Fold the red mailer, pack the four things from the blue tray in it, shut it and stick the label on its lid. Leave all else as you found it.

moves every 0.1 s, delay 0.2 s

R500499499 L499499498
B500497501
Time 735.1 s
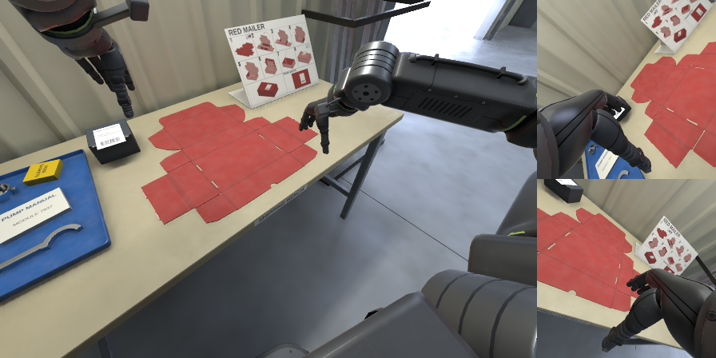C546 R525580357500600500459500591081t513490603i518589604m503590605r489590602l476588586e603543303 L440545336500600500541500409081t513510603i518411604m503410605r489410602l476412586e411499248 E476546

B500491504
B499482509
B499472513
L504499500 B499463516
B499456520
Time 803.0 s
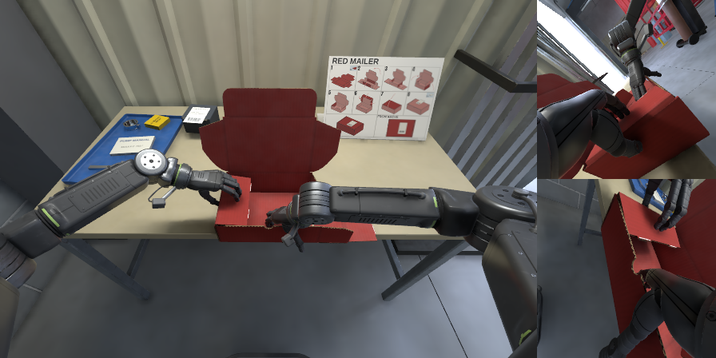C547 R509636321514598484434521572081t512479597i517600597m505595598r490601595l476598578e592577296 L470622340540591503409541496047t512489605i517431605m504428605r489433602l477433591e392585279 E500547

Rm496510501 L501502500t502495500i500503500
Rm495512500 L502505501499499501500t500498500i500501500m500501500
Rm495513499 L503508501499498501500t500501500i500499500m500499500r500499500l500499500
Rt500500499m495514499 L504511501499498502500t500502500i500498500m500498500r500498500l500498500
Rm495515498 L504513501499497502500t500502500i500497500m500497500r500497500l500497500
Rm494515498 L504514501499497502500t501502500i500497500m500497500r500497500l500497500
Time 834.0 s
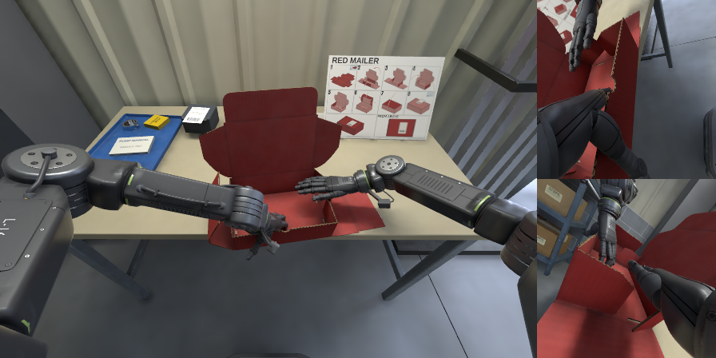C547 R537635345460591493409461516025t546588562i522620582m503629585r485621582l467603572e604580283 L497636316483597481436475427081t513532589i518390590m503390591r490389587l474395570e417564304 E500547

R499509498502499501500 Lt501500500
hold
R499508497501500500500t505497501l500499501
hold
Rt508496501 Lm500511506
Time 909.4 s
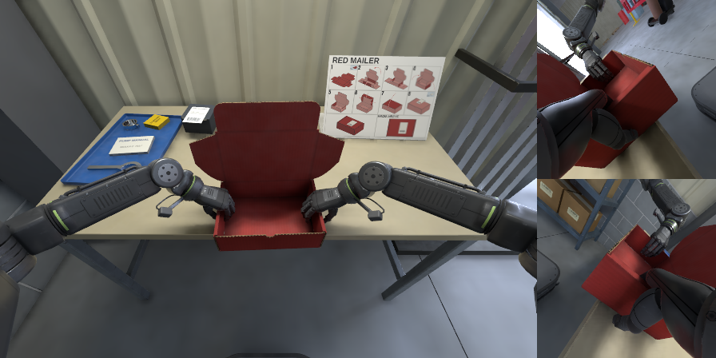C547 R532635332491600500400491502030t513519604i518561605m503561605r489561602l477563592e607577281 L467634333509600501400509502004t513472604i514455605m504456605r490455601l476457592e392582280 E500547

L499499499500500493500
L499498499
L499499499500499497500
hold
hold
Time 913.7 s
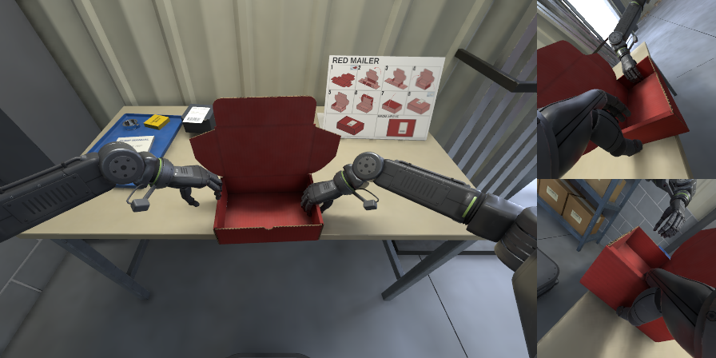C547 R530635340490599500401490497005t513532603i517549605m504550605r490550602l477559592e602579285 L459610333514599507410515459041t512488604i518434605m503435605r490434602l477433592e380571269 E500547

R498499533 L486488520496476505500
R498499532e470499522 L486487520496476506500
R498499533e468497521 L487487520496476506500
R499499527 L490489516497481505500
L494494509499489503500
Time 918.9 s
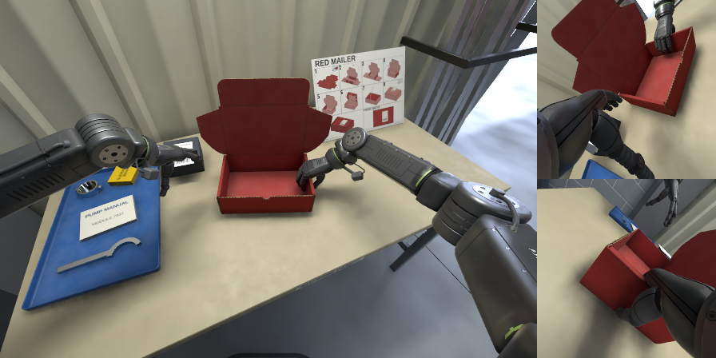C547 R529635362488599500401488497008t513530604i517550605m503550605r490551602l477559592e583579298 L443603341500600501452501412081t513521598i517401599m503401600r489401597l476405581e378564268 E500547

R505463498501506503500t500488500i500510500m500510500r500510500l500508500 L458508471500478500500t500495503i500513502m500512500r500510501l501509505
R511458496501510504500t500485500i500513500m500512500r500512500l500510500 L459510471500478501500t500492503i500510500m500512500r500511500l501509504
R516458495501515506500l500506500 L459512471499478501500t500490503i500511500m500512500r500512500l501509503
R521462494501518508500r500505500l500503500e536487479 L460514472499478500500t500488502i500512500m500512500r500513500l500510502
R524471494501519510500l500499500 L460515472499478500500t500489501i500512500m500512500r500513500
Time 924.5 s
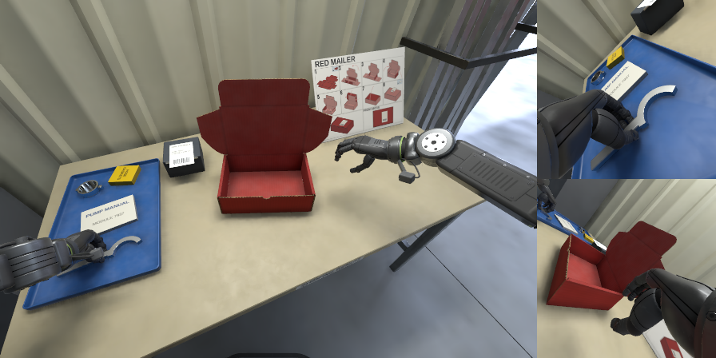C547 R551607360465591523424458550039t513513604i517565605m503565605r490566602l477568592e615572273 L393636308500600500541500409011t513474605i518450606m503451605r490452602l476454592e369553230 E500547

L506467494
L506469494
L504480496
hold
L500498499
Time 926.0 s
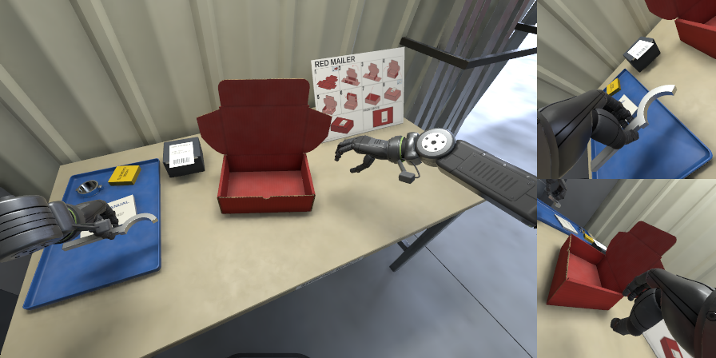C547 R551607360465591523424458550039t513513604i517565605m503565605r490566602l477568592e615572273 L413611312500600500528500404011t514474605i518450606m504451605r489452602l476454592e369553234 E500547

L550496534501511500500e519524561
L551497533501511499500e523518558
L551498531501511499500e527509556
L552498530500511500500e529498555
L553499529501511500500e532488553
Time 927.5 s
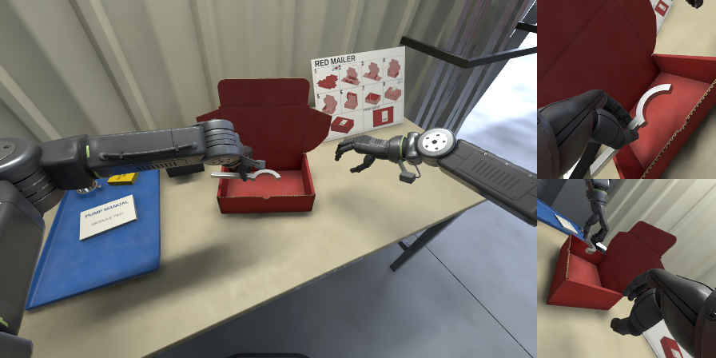C547 R551606360465591523424458550039t513513604i517565605m503565605r490566602l477568592e615571272 L485610353499600500479499402011t514473604i516450605m504451605r489454602l476454592e410559300 E500547

L511551502e516531500
L503546500t499478492m500504499
L500538499
L499524499
L498511499
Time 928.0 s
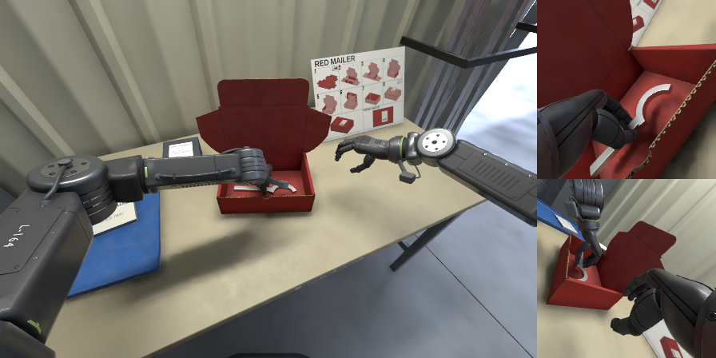C547 R551607360465591523424458550039t513513604i517565605m503565605r490566602l477568592e615571272 L496631356499600500479500402011t514473604i516450605m504451605r489454602l476454592e422571303 E500547

L498503499
hold
hold
hold
Lt498478491
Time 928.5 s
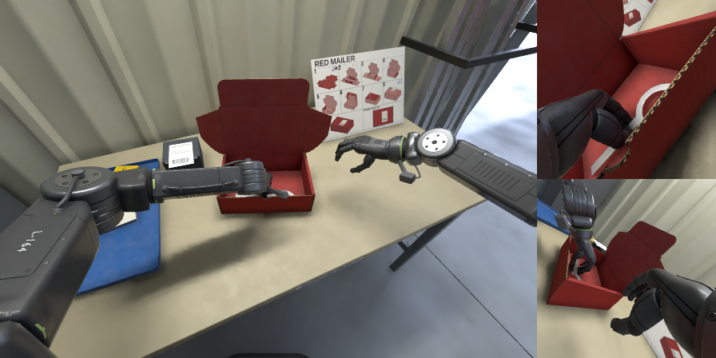C547 R551607360465591523424458550039t513513604i517565605m503565605r490566602l477568592e615571272 L496637356500600500479500402011t513474605i516450605m504451605r489454602l476454592e423575303 E500547

L498499499
L497499499
hold
hold
hold
Lt499483494i501511496m500503498r501503499
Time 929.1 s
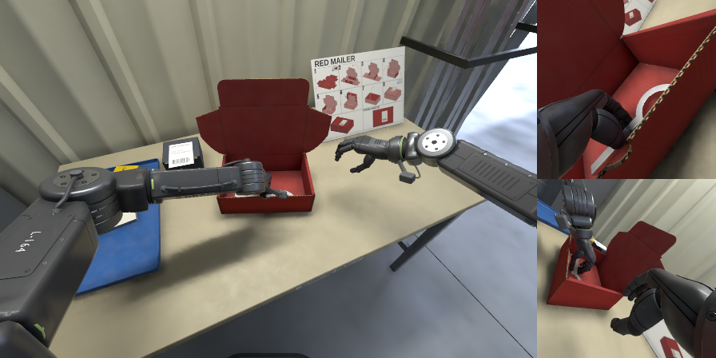C547 R551607360465591523424458550039t513513604i517565605m503565605r490566602l477568592e615571272 L495637356500600500480500402011t513474605i516450605m504451605r489453602l476454592e422575303 E500547

Lt499494499i501504499m500501500r500501500
Lt500501500i500499500m500499500r500499500
Lt500501500m500499500r500499500l500498500
Lt500501500i499498500m500498500r500498500l500497500
Lt500502500i499498500m500497500r500497500l500496500
Lt500505499i500495500m500494500r500493500l501494500
Lt500509499i501490500m500489500r500486500l499487500
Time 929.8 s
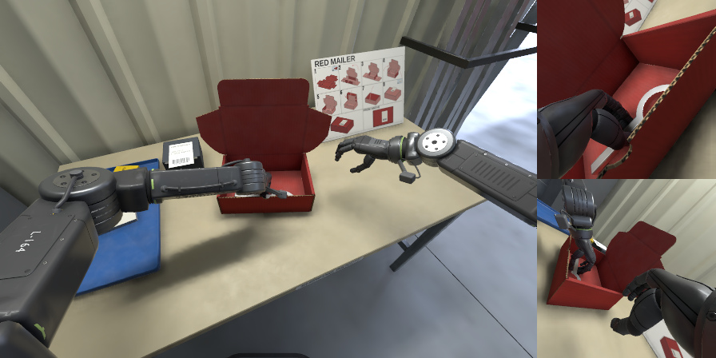C547 R551607360465591523424458550039t513513604i517565605m503565605r490566602l477568592e615571272 L495637356500600500480500402015t513476605i516448606m504449605r489452602l476452592e422575303 E500547

Lt500513500i501486500m500485500r500483500l500483500
Lt500515500i501483500m500484500r500486500l500479500
Lt500517500i501482500m500482500r500485500l500481498
Lt500516500i501483500m500483500r500484500l501485496
Lr500486500l501491496
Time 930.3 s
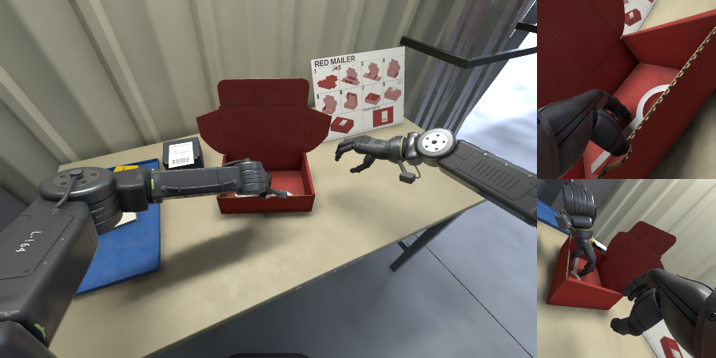C547 R551607360465591523424458550039t513513604i517565605m503565605r490566602l477568592e615571272 L495637356500600500480500402044t513489605i517433606m504433605r489434602l476432593e422575303 E500547

Li500496499
hold
hold
L499496500
L497479502
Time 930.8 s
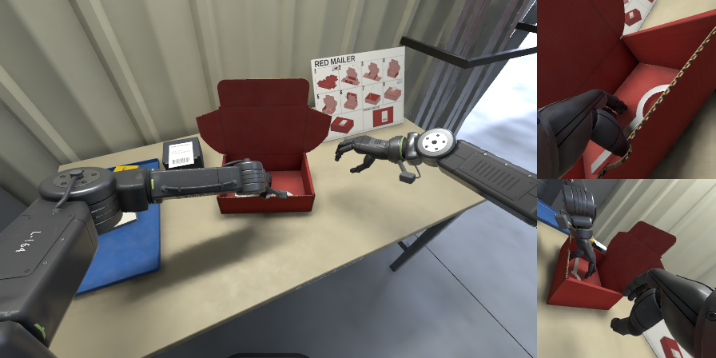C547 R551607360465591523424458550039t513513604i517565605m503565605r490566602l477568592e615571272 L495637356500600500480500402076t513505605i517417605m504416605r489416603l477419589e422575303 E500547

L494459505
L488446507
L479444507e481468499
L466452507
L453463507l499498499
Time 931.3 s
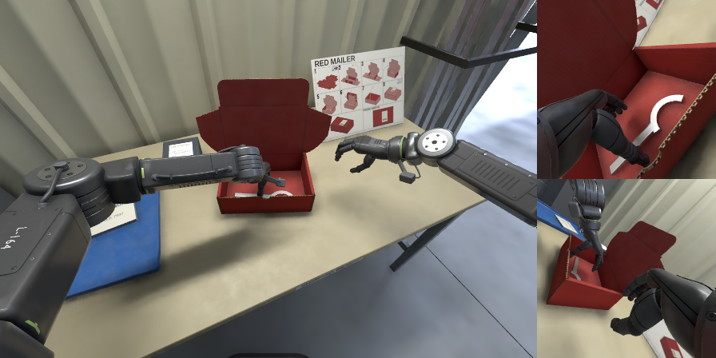C547 R551607360465591523424458550039t513513604i517565605m503565605r490566602l477568592e615571272 L493625358500600501480501402076t513505605i517417605m504416605r489416602l477419589e420569303 E500547

L443476506499498500500
L438487505499497500500
L436494503500496500500e462494475
L436496503500496500500e465495474
L436498501500496500500e467494473
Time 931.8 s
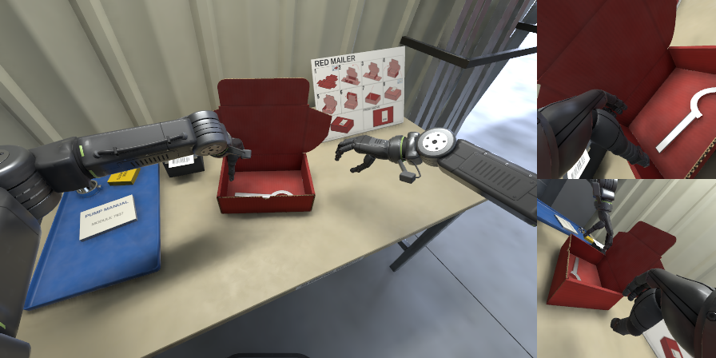C547 R551606360465591523424458550039t513513604i517565605m503565605r490566602l477568592e615571272 L473610361500600500481500402076t513505605i517417605m504416605r489416602l477418589e404560297 E500547

L436499501500496500500
L436500500500496500500
L436500500500496501500
L436501499500496501500
L436501499500496501500
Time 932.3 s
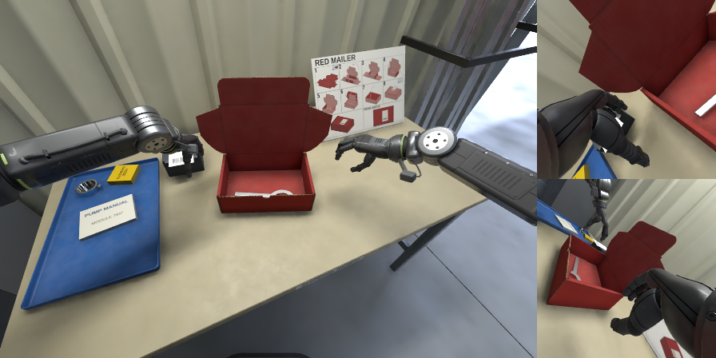C547 R551606360465591523424458550039t513513604i517565605m503565605r490566602l477568592e615570272 L443608362500600501487501401076t513505605i517417605m504416605r489416602l477419589e388558283 E500547

L436501499500496500500e484498476
L435502499500495500500e487496480
L436502499500495500500
L436503500500496500500
L436503500500496500500
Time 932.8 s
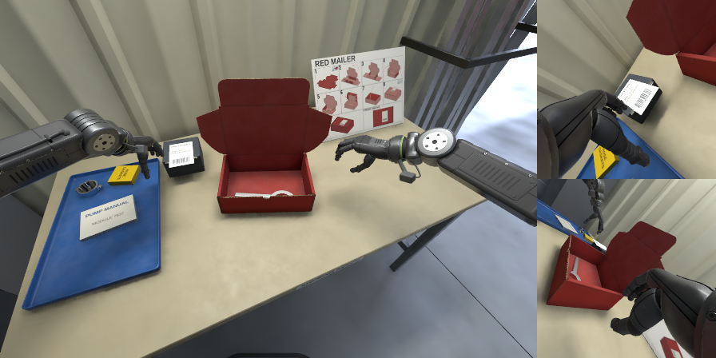C547 R551607360465591523424458550039t513513604i517565605m503565605r490566602l477568592e615571272 L414610362500600500494500400076t513505605i517417605m504416605r489416602l477419589e380558271 E500547

L436503499500496501500
L437504499500496501500
L437506499500496501500
L437508499501495501500
L439512499501495501500
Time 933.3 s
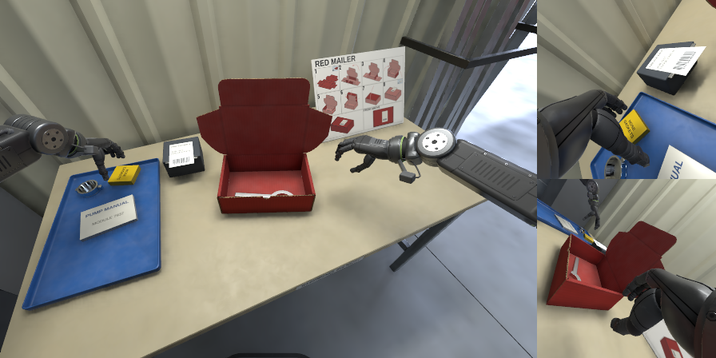C547 R551606360465591523424458550039t513513604i517565605m503565605r490566602l477568592e615571272 L385612362500600500500500400076t513505605i517417605m504416605r489416602l477419589e376559265 E500547

L446519499
L456525499
L473520499
hold
hold
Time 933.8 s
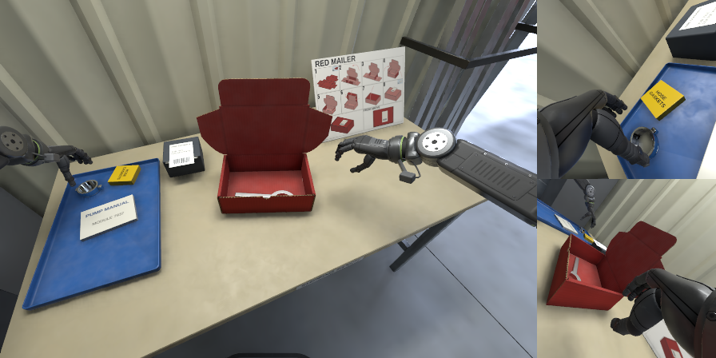C547 R551606360465591523424458550039t513513604i517565605m503565605r490566602l477568592e615571272 L358619362500600500505500400076t513505605i517417605m504416605r489416602l477419589e379563268 E500547

hold
hold
hold
L502499500
L503499500
hold
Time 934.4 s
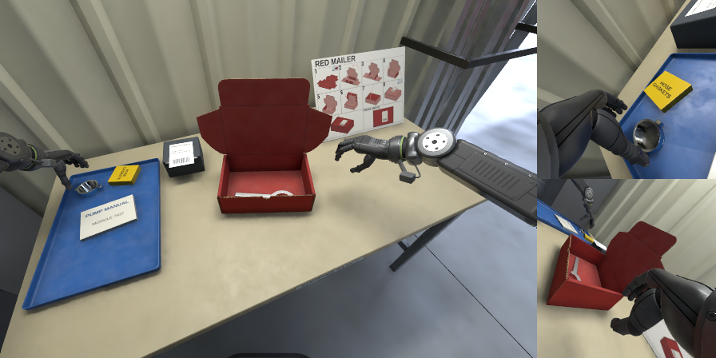C547 R551606360465591523424458550039t513513604i517565605m503565605r490566602l477568592e615571272 L355621362500600500505500400076t513505605i517417605m504416605r489416602l477419589e380564270 E500547

hold
hold
L502513499500497500500e503502503
L503527498500494500500e503507507
L503533498
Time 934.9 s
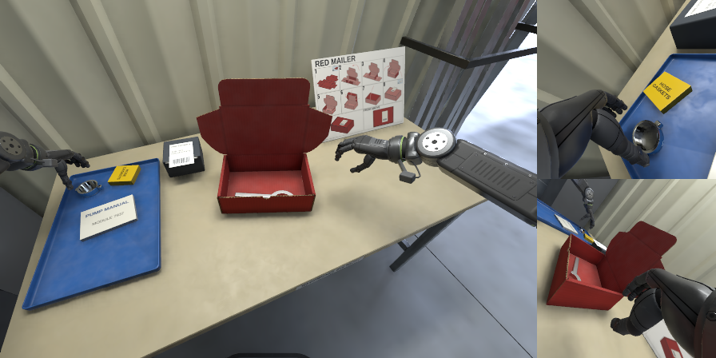C547 R551606360465591523424458550039t513513604i517565605m503565605r490566602l477568592e615571272 L356621362499600500505500400076t513505605i517417605m504416605r489416602l477419589e380564270 E500547

L501529498
L501521499500499500500
L501516499
L501509499
hold
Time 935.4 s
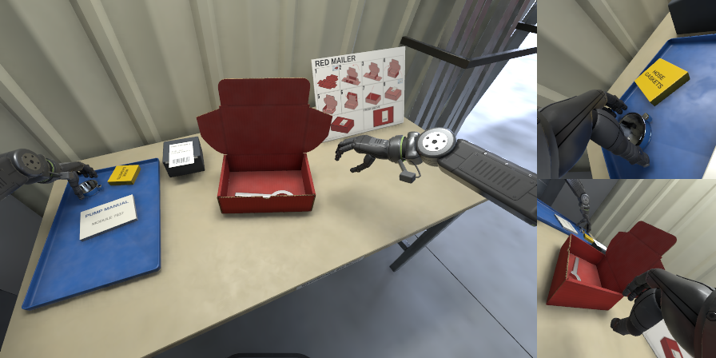C547 R551606360465591523424458550039t513513604i517565605m503565605r490566602l477568592e615571272 L356634362500600500511500401076t513505605i517417605m504416605r489416602l477419589e382568272 E500547

hold
hold
Lt500498500i500504500m500502500r500502500l500503501
Lt500496500i500506500m500505500r500504500l500505502
Lt500496500l500505502
Lt500496500i500505500m500505500r500504500l500505501
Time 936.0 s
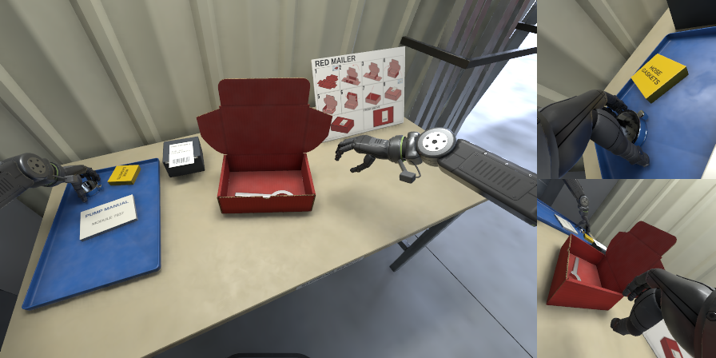C547 R551606360465591523424458550039t513513604i517565605m503565605r490566602l477568592e615571272 L356636362500600500511500401075t513505605i517418605m504416605r489417602l477420590e382570273 E500547

Lt500496500i500506500m500505500r500504500l500505500
Li500506500m500505500r500504500l499503500
Lt500497500i500506500m500505500r500504500l499500499
Lt500497500i500506500m500505500r500504500l499498498
Lt500497500i501500500m500505500r500504500
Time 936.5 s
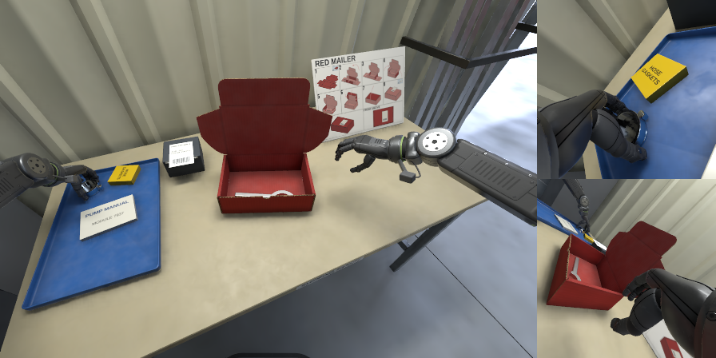C547 R551606360465591523424458550039t513513604i517565605m503565605r490566602l477568592e615571272 L356636362500600500511500401060t513498605i517427605m504425605r489423602l478432593e382570273 E500547

Lt500497500i500499500m500505500r500505500
Lt500501500i500501500m499500500r500506500l500502499
Lt500492500i500506500m500502499r500507500
Lt500483499i500511499m500505499
Lt501476498i500513499m500507499
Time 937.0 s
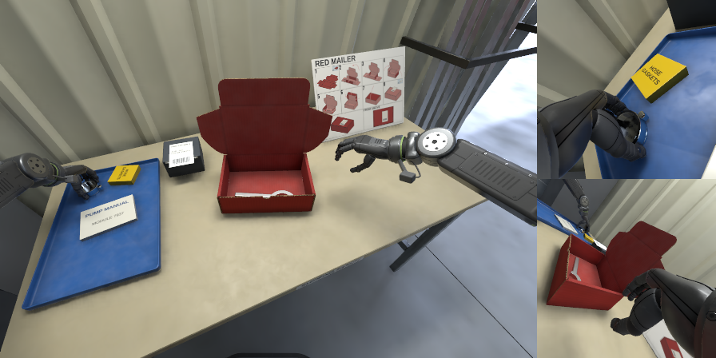C547 R551606360465591523424458550039t513513604i517565605m503565605r490566602l477568592e615571272 L356636362500600500511500401055t513496605i518429605m504429606r489430602l477431591e382570273 E500547

hold
Lt501477497i499514498m500508499r500503500l500502500
Lr500504499
L500499499
Lt500477497
hold
L501498498
L501492499
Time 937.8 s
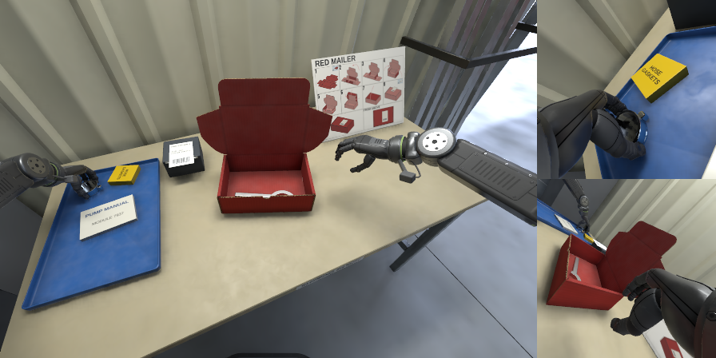C547 R551606360465591523424458550039t513513604i517565605m503565605r490566602l477568592e615571272 L356636362500600500511500401051t514494605i517431605m503430605r489436602l477435591e382570273 E500547

L501485499
L503477497
L505472494
L508467491
L508466491
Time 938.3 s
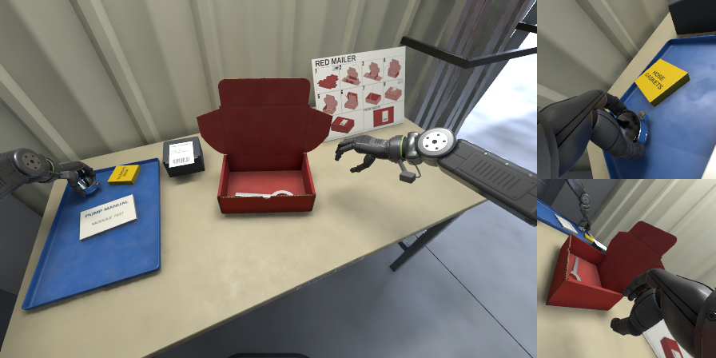C547 R551606360465591523424458550039t513513604i517565605m503565605r490566602l477568592e615571272 L357631362500600500511500401051t513494605i517431605m503430605r489436602l477435591e381568271 E500547

L506475493
L504487496
hold
Lt499477497m501508499
hold
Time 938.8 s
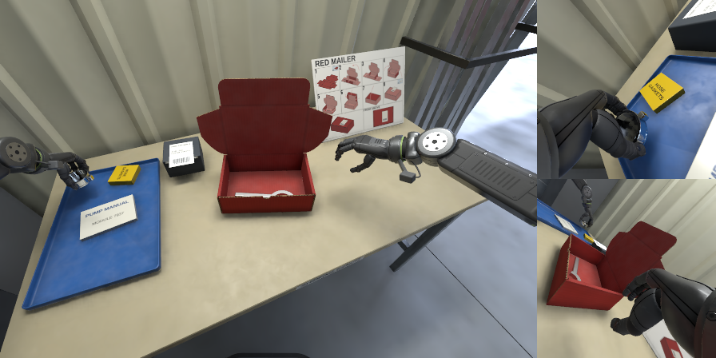C547 R551606360465591523424458550039t513513604i517565605m503565605r490566602l477568592e615571272 L359621359499600500511500401051t513494605i517431605m503430605r489436602l477435591e377562265 E500547

hold
hold
L500498498
hold
hold
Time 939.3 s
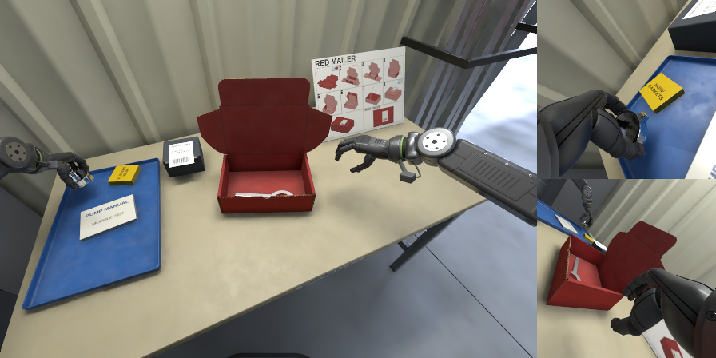C547 R551606360465591523424458550039t513513604i517565605m503565605r490566602l477568592e615571272 L359621359500600500511500401051t512494605i517431605m504430605r489436602l477435591e377562265 E500547

hold
L522489499500508500500
L544481500500517500500
L558475501500522500500e498490498
L562476501500523500500
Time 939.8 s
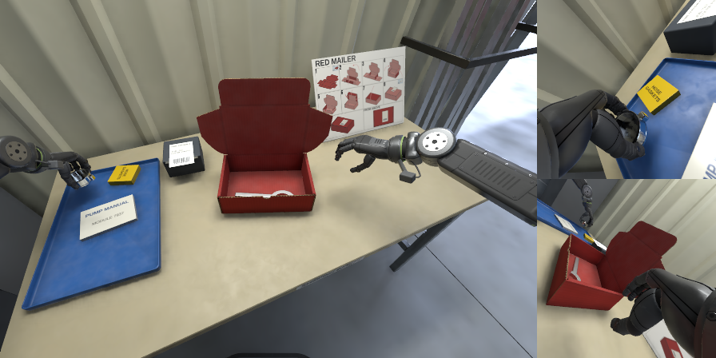C547 R551606360465591523424458550039t513513604i517565605m503565605r490566602l477568592e616571272 L363620359500600500506500400051t512494605i517432605m504430605r489435602l477435591e377562264 E500547

L563479501500523499500
L563482501500524499500
L564484501500524499500
L564487501500524500500
L565491501500524500500
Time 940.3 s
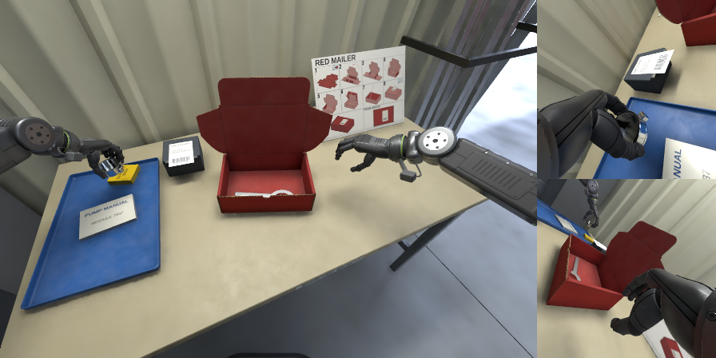C547 R551606360465591523424458550039t513513604i517565605m503565605r490566602l477568592e615570272 L391610360499600500470500405051t512494605i517432605m504430605r489436602l477435591e376558264 E500547

L566493501500524499500
L565495501500523499500e516500527
L565496502500523499500
L564497503500523500500
L564498503500523500500t502477497r501502500
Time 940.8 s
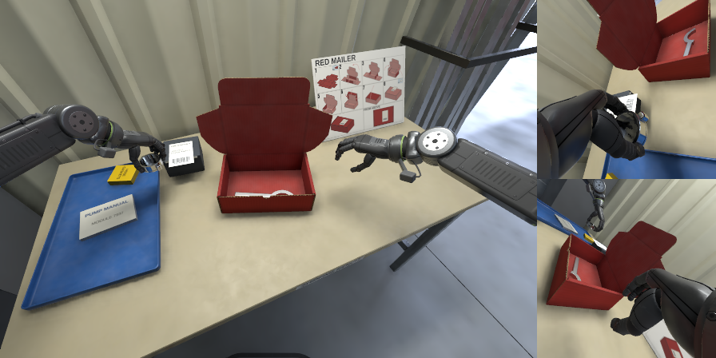C547 R551606360465591523424458550039t513513604i517565605m503565605r490566602l477568592e615571272 L420608362500600500437500422051t512494605i517432605m504430605r489436602l477435591e381560273 E500547

L564497505500523500500
L564497506500523499500e535503536
L564499507500522499500e539504535
L563500508500520500500e544504535
L562504509501514500500e545504532
